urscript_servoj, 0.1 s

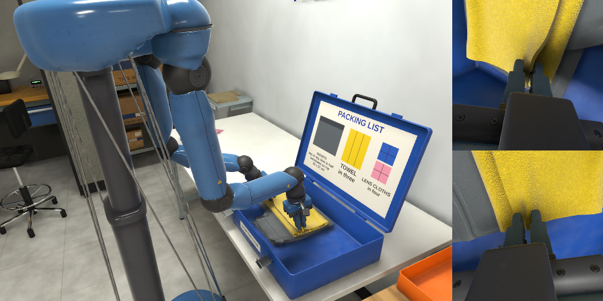R joints -10 1 84 -2 -76 -75, 472 -154 62, 17 -1 -99, 98 -8 17, 12. L joints -26 -5 84 -14 -50 -63, 479 71 56, 53 -4 -85, -85 7 -53, 12. Torso joints 842. Base. Camera -133 -923 850, 35 83 -43, 91 -42 -7
servoj([-0.1779, 0.0226, 1.4711, -0.0402, -1.3259, -1.3007]) # right
rq_move(223) # right
servoj([-0.4453, -0.0827, 1.4671, -0.2459, -0.8722, -1.0995]) # left
rq_move(222) # left
set_torso([0.842])
set_base([0.000, 0.000, 0.0000])

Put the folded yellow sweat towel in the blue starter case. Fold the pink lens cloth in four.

servoj([-0.1831, 0.0069, 1.5085, -0.0430, -1.3484, -1.2963]) # right
rq_move(163) # right
servoj([-0.4462, -0.0970, 1.5151, -0.2319, -0.9161, -1.1131]) # left
rq_move(165) # left
set_base([0.000, 0.000, -0.0003])
